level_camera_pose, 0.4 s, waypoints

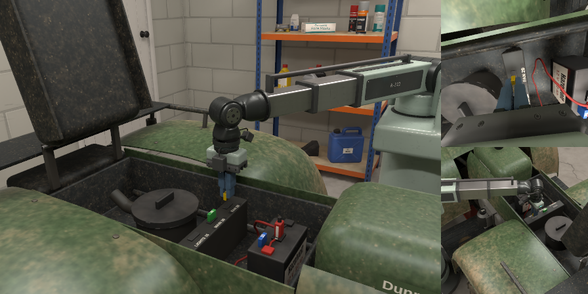R 8 462 852, 0 100 0, 85 0 -52, 8. Camera 625, -1 37 93, 100 2 0
R502616463500600500585500448008

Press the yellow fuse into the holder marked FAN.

R502617463500600500585500448000
